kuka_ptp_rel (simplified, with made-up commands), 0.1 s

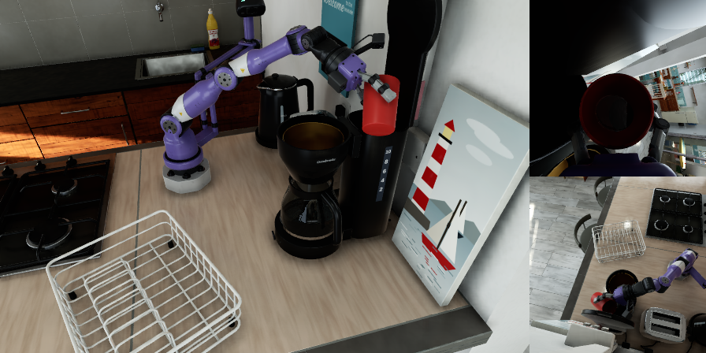R joints -14 44 25 38 44 -77, 568 14 370, 86 -24 -45, 26 -55 79, 63. Camera 712 -659 688, -43 68 -59, 86 51 -4

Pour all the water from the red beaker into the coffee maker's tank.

PTP_REL {A1 -0.41, A2 -1.32, A3 3.29, A4 -0.40, A5 -2.47, A6 -2.11}
GRIP(58.4)
